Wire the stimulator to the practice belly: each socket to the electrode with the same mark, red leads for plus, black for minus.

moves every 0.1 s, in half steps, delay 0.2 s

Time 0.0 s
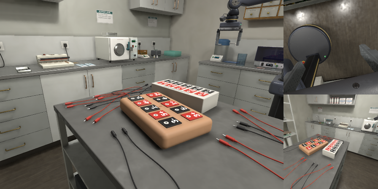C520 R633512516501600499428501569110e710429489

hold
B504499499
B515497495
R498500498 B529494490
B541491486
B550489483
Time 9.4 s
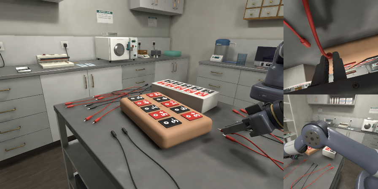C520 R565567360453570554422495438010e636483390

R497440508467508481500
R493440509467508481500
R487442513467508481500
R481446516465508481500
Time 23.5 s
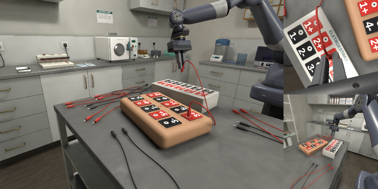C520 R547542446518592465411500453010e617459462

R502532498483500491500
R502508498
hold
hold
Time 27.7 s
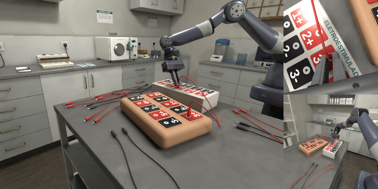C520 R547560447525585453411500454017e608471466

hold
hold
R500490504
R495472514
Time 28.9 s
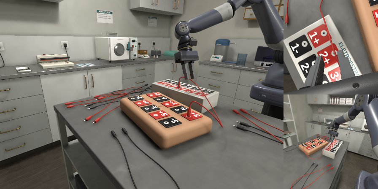C520 R561549433515594470413498451028e625450455

R560494433530496523500
R560494433530496521500
R558496431530496521500
R560496431530496521500
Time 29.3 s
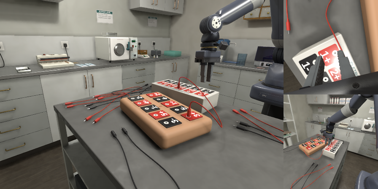C520 R574548418499600493415496447028e641440443

R560496431530496521500
R560496431530496521500
R560496431530496521500
R560498431530496521500
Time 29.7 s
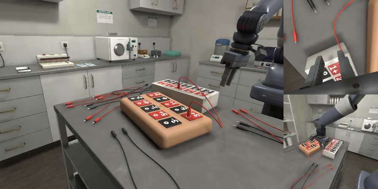C520 R587547403483597517418495443028e651437432

R560504433528496520500
R558512433528496520500
R553528438530496521500
R546548448530496521500
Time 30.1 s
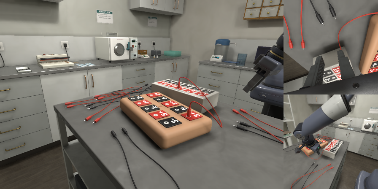C520 R600548387467587537421496439028e657441418

R533566463530496521500
R518580479530496521500
R507578493528496520500
R504564498528496520500
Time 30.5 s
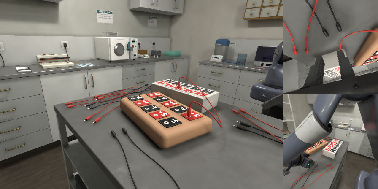C520 R607562378452569555424498436028e658456397

R502538500523496516500
R500514502511498509500
hold
R500498504
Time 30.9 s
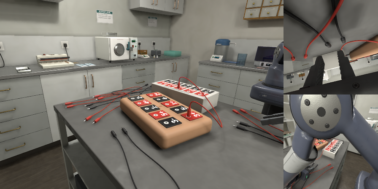C520 R608571378444553564425500433028e658470386

hold
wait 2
R498498504
hold
hold
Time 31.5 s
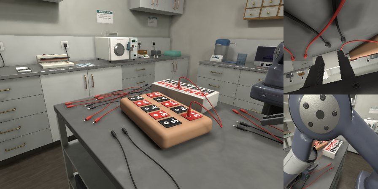C520 R608571378444553563425500434028e658470386

hold
R484504529500496500500
R466512551500492500500
R466518551498492500500
R475522540500492500500
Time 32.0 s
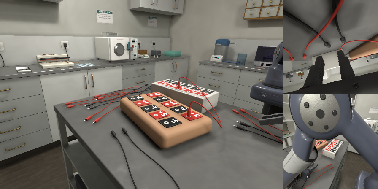C520 R605572382442553562427500432028e655468388

R482528527
R489532517500498500500
R495526508
R500516504
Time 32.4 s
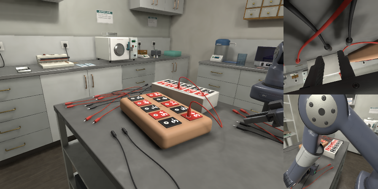C520 R600578389440553560430500429028e651471388

R500508502
R500506502498500500472
hold
hold
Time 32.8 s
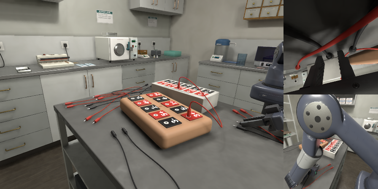C520 R599580390439552560430500429028e651472387

hold
hold
hold
hold
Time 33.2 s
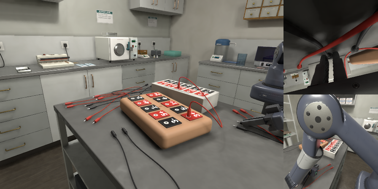C520 R600580390440552561429501429010e651472387

hold
R496484500
R496456500494500498500
R498424504484506495500
R500406506473512492500
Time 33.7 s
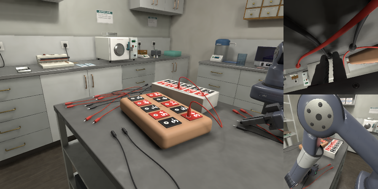C520 R599576390440554559430500429010e652468390

R501400506469516489500
R499400508469516487500
R497402512467516487500
R492404521467516489500
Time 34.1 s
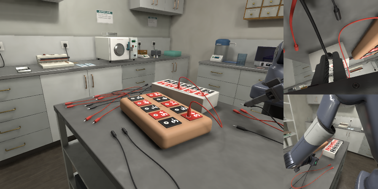C520 R599555390451570551422491438010e656448407

R481414537467516489500
R470426552467516489500
R460446569467516489500
R453468578469516489500
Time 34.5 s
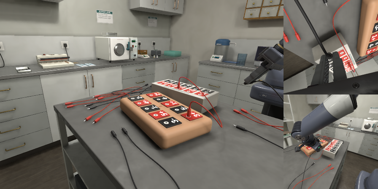C520 R595536397463586536414483452010e661435428

R449486586469516489500
R447496588467516489500
R447500586467516489500
R447502586469516489500
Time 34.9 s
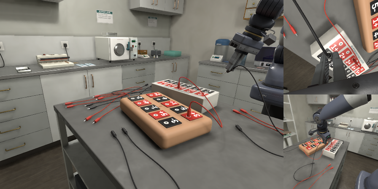C520 R584532415474595517407481468010e661431443

R449504586469514489500
R449504586467514489500
R449504584467516489500
R449506584467516489500
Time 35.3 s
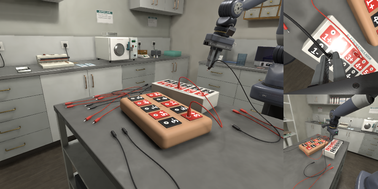C520 R573533434483598494403483484010e654432452

R451516582469514489500
R453530578469516489500
R463556561467516489500
R475576540467516489500
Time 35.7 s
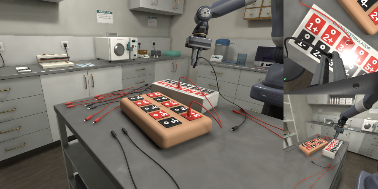C520 R561537452490595472401489499010e641438462

R491574517467516489500
R500558504471514492500
R502532500482508495500
hold
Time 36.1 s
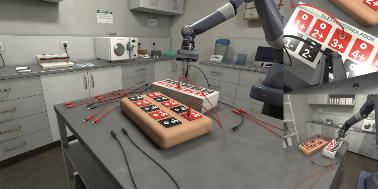C520 R558552457492586450401499513010e628449472

hold
R502498498500500500500
hold
R502498500
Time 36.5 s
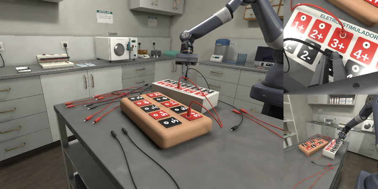C520 R558553457493585448401500514010e627450472

R502500500
R504510498
R504520496
R502518498
R502512500
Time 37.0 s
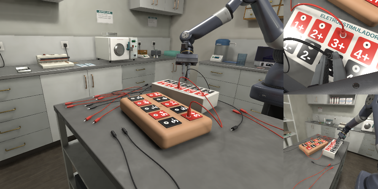C520 R558555457493585448401500514010e626451472

R502508500
R502508500
R502510500
R502512500
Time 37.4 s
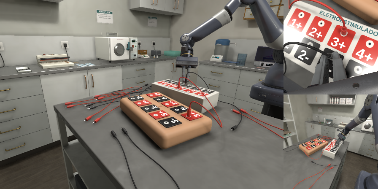C520 R558558457493585448401500514010e625452473

R502514500
R502518500
R502520500
R502524500
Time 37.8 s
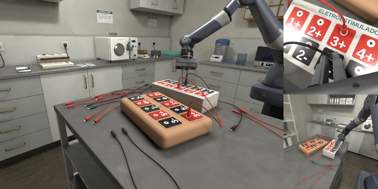C520 R558560457493585447401500514010e624453473

hold
hold
R502514500
hold
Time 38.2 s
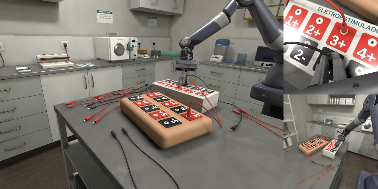C520 R558561457492584446401500514010e623453474

R502506500
R502500500
R502496500
R502494500
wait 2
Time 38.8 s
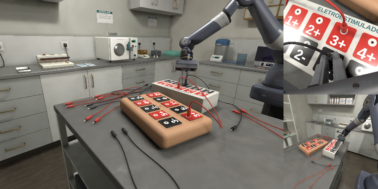C520 R558561457493585448401500514010e623453473

R502494500498500500517
hold
hold
hold
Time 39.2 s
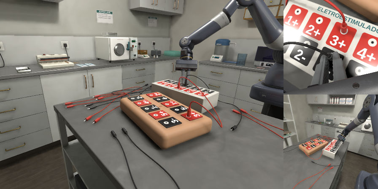C520 R558561457493585447401500514019e623453473

hold
hold
R502498502500500500506
R502492504
R503486508
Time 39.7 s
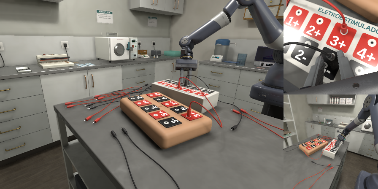C520 R558561457493585447401501514032e623453473

R505478512
R505472514502504500500
R509470507508516499500
R514474497512528497500
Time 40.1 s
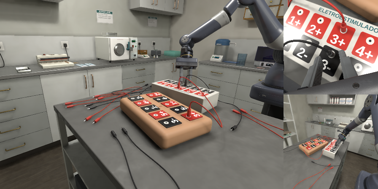C520 R559557459493585447401501514033e626451474

R519476486514534497500
R520482480514534495500
R520488474514534495500
R518492471513534493500
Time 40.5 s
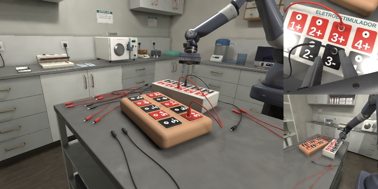C520 R562552458485589458406500535033e635443468

R521492470513534491500
R518494471513534491500
R519494469513534491500
R517496469511534491500
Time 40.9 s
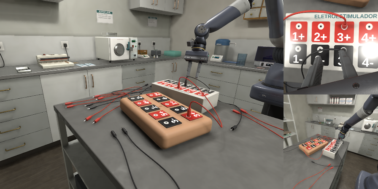C520 R566550452481594472418500558033e642438461

R519498469509536489500
R517496469509536489500
R517496469509534489500
R517498469507534487500
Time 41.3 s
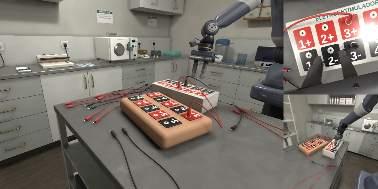C520 R570549445483597485436500577033e645436456

R517498469507534487500
R517498469507536487500
R517498469505536486500
R517498469503534484500
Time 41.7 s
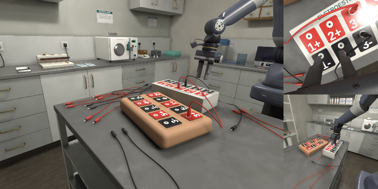C520 R573549438490599495458500591033e644437451

R517498469503534484500
R515498467501534486500
R515498467501534486500
R517498469499534484500
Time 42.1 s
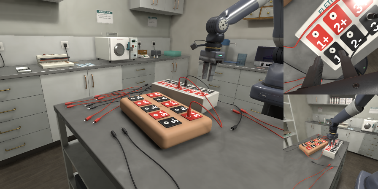C520 R577549431500600500483500599033e642438447

R517500469499534484500
R515498469497534484500
R515498469497534486500
R514498471497534486500
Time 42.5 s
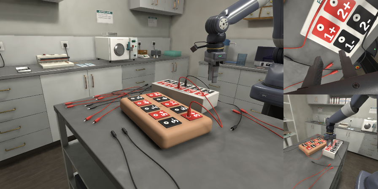C520 R580548424512599499509500600033e639441444

R515498469495534486500
R515498469493534485500
R515498469493534485500
R515498469493534485500
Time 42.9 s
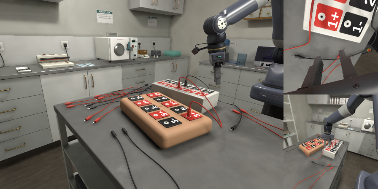C520 R583548417522597492535500594033e636443443

R513498469491534487500
R512498471489534487500
R514500471489534489500
R514500471489532489500
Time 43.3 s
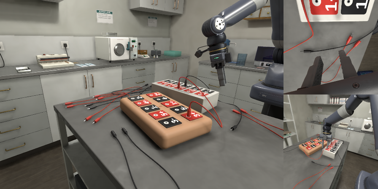C520 R585548410528594480558500581033e635443442

R512500471489532489500
R512504471489534489500
R512506473487534491500
R512506473487534493500
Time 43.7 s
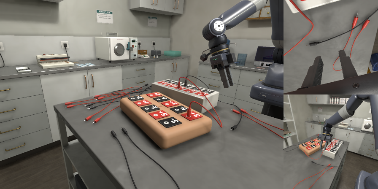C520 R588548403529589466577500564033e635443443

R512508473487534493500
R510512473487534493500
R510514477484534495500
R509514483486530497500
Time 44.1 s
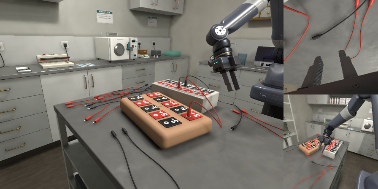C520 R591550397524583450591499542033e636443444

R505508490492518499500
hold
hold
hold
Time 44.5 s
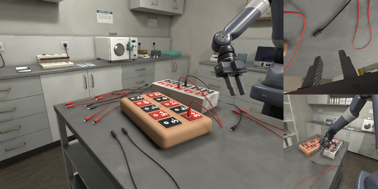C520 R592553393515579440597500525033e637442444

hold
R502500500
R502500498
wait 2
R502502500498502500500
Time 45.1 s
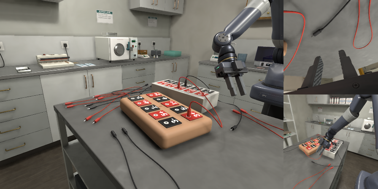C520 R592553393515579440597500525033e637442444

R504510494494514498500
R505520488488528497500
R505526488484534499500
R505528492484534499500
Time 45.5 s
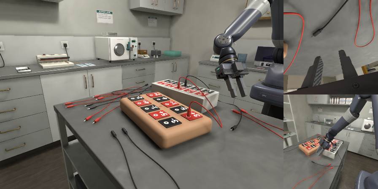C520 R593555392510576436599500515033e636443444

R502528496484534501500
R500530498484534501500
R498530500484534503500
R498530502484534503500
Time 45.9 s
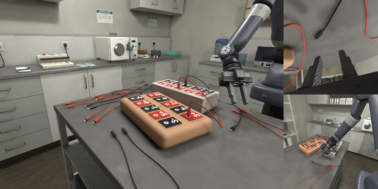C520 R593562390492568427599500489033e633445443

R498530502484536505500
R498528502486536505500
R498524502486534505500
R498516502485532507500
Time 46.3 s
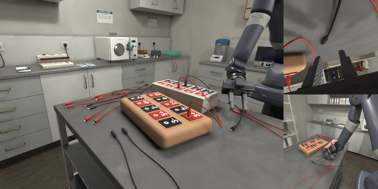C520 R593569391470559425593499463033e626451440

R498508502492520505500
R500502502498508502500
hold
hold
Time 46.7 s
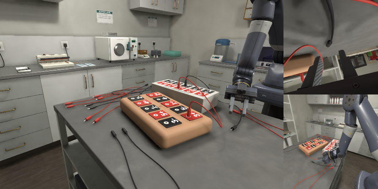C520 R592571391457553427586500449033e623455436

R488502479500504500500
R475508458500508500500
R476516456500510500500
R481522468500510500500
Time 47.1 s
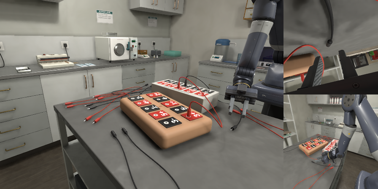C520 R590572386455553428585500447033e623457432

R488528481
R493530487
R496524496
R500516500
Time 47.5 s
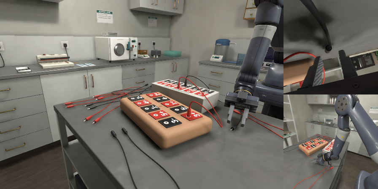C520 R587578381452553430582500443033e621462425

hold
hold
R502504500500500500500
R500504500500500500466
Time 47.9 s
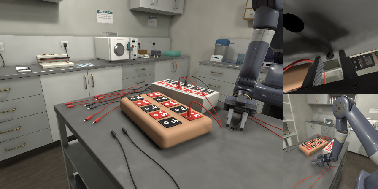C520 R586580381452553430582500443033e620464425

hold
hold
R500504502
hold
